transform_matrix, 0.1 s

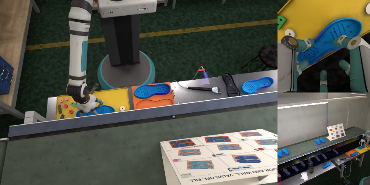R 651 -227 92, 0 0 -100, 100 -1 0, 78, tips 0 -47 147, 44 -15 146, 28 38 147, -28 38 146, -44 -15 146. Base. Camera 1037 -17 1035, -43 6 -90, 15 99 0
matrix: 0.006 1.000 -0.001 0.651 1.000 -0.006 -0.001 -0.227 -0.001 -0.001 -1.000 0.092; gripper: 0.078; thumb: 0.000 -0.047 0.147; index: 0.044 -0.015 0.146; middle: 0.028 0.038 0.147; ring: -0.028 0.038 0.146; little: -0.044 -0.015 0.146
base: 0.000 0.000 0.000

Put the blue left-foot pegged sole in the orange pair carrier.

matrix: 0.007 1.000 0.000 0.651 1.000 -0.007 -0.003 -0.227 -0.003 0.000 -1.000 0.082; index: 0.045 -0.015 0.146
base: 0.000 0.000 -0.001
